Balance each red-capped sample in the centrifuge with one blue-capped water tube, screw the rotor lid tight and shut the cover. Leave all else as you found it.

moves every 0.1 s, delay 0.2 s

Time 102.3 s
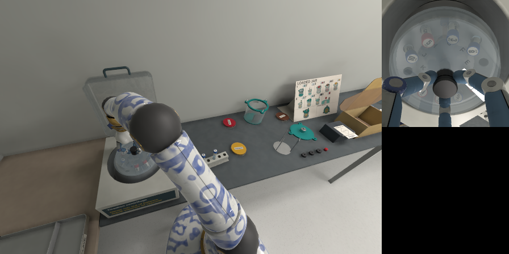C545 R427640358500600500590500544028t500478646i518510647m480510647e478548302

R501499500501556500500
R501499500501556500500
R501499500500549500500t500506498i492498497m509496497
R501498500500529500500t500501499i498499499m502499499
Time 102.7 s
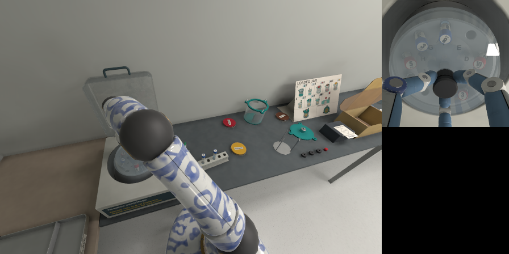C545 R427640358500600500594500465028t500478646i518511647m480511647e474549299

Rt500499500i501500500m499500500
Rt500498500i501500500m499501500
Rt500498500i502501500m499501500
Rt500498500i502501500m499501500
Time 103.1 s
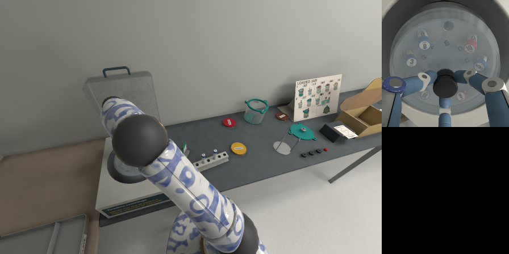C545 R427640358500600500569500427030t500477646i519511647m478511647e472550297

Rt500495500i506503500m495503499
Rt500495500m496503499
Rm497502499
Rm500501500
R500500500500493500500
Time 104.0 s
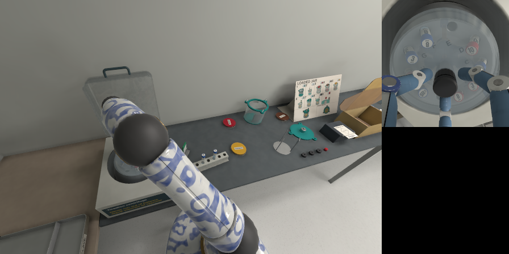C545 R427640358500600500580500440043t500471647i526514647m474515647e473549297

R500500500499445500500
R501500500499445500500
R500500500499444500500
R500499500500444500500
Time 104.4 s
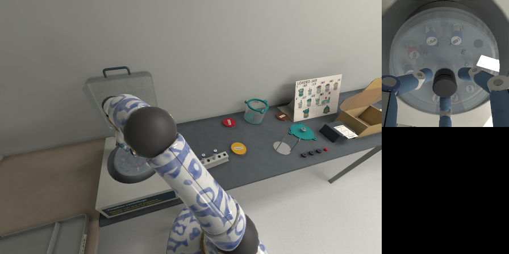C545 R427640358500600500599500513043t500471647i526514647m474515647e477548301

R500499500500444500500
R500500500499445499500
R500500500499444499500
R500500500499444500500
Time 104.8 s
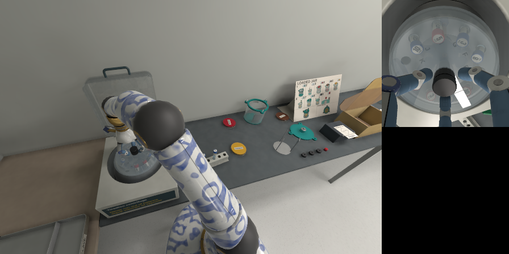C545 R427640358500600500559500581043t500471647i526514647m474515647e480547304

R501500500499444500500
R500500500499444500500
R500500500499444500500
R500500500499445500500
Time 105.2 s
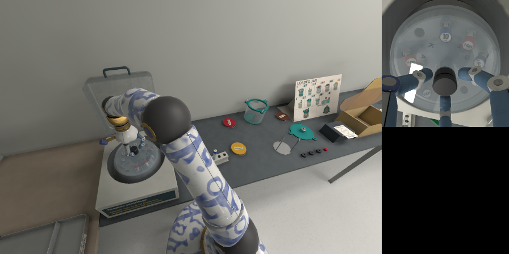C545 R427640358500600500483500599043t500471647i526514647m474515647e484547308

R500500500499445500500
R500500500499444500500
R500500500500444500500
R500499500500445499500
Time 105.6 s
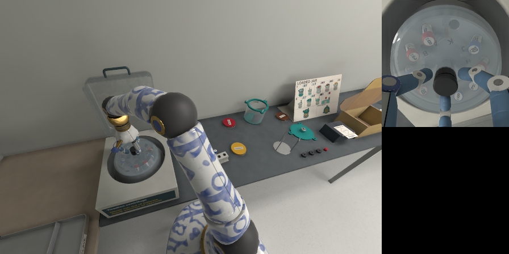C545 R427640358500600500417500556043t500471647i526514647m474515647e487548312

R500499500499444499500
R500500500499444500500
R501501500499444500500
R500500500499445500500
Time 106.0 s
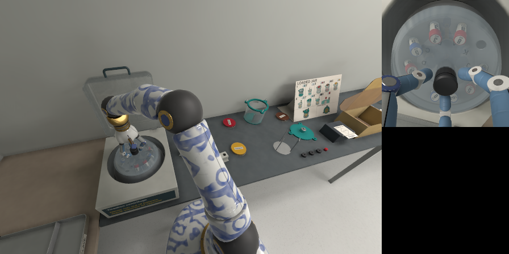C545 R427640358500600500402500480043t500471647i526514647m474515647e490549316

R500499500499444500500
R500500500500444500500
R500500499500445500500
R500500499499445500500
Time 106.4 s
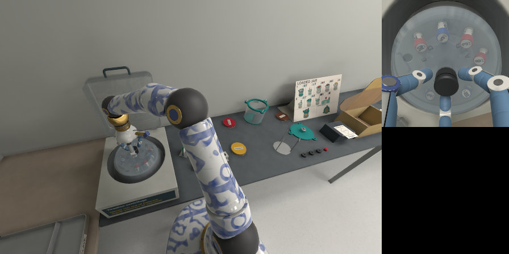C545 R427640358500600500447500415043t500471647i526514647m474515647e493550320

R500500500499445500500
R500500501500444500500
R500499500500444500500
R500500500499451500500t500504500i495498500m504498500
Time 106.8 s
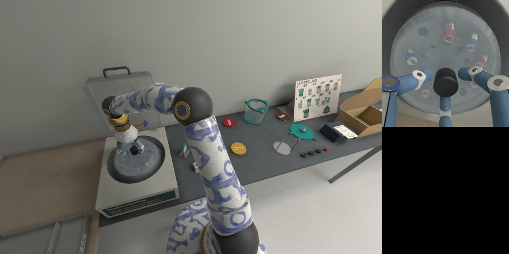C545 R427640358500600500524500403043t500471647i526514647m474515647e497552324

R500501500500471500500t500505500i494497500m505497500
R501502500t500505500
R500501499500499500500t500505500i494497499m505497500
Rt500505500i494497499m505497500
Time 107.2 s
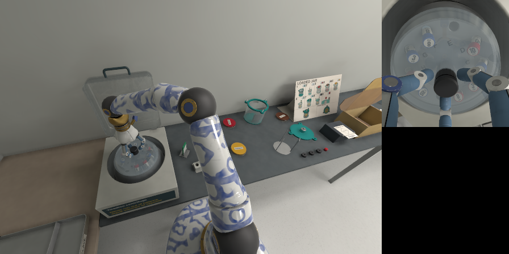C545 R427640358500600500578500437037t500474647i523513647m477513647e499555328

Rt500501500i498499500m501500500
Rt500503498i495497497m505497497
R500500500500507500500t500506497i490494495m510495495
R500500500500526500500t500509496i488493494m512493494
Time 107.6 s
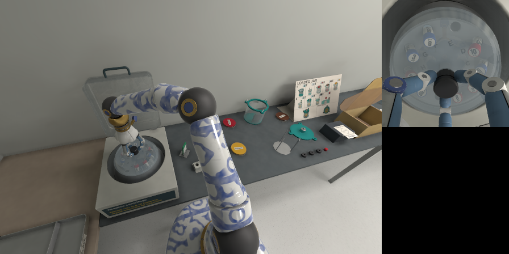C545 R427640358500600500578500438030t500477647i520511647m479512648e499555328

R500499500501545500500t500508497
R500499500501554500500t500507497i488496495m509493495
R500499500501556500500
R500499500501555500500i487496495m510492495
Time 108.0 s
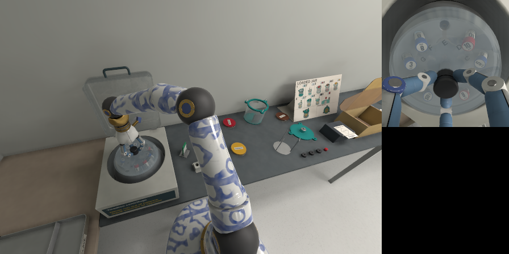C545 R427640358500600500553500415028t500478646i520509646m481512646e498553326

R500499500501555500500
R500499500501555501500
R500499500501556501500
R500499500500556500500
